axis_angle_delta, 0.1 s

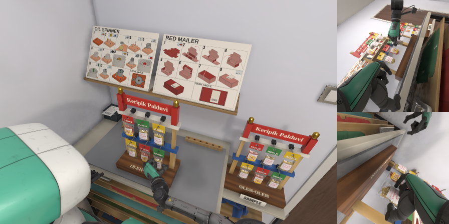R 482 -68 129, 98 0 -19, -1 100 -6, 30, tips 15 16 108, 16 78 109, 6 45 63, -10 43 56, -22 42 51. L 342 208 33, 84 -8 -54, -35 67 -66, 39, tips 15 -9 115, 15 -84 116, 6 -43 74, -10 -40 66, -21 -39 59. Base. Camera -19 -302 841, 76 29 -59, 37 -93 3

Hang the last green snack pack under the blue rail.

right position: 0.0 0.0 0.0; gripper: 3.1; thumb: 0.0 -0.1 0.2; index: 0.0 0.1 0.2; middle: 0.0 0.0 0.0; ring: 0.0 0.0 0.0; little: 0.0 0.0 0.0
left position: 0.0 0.0 0.0; gripper: 4.0; thumb: 0.0 0.0 0.0; index: -0.1 0.0 0.0; middle: 0.0 0.0 0.0; ring: 0.0 0.0 0.0; little: 0.0 0.0 0.0
base: 0.0 0.0 0.0
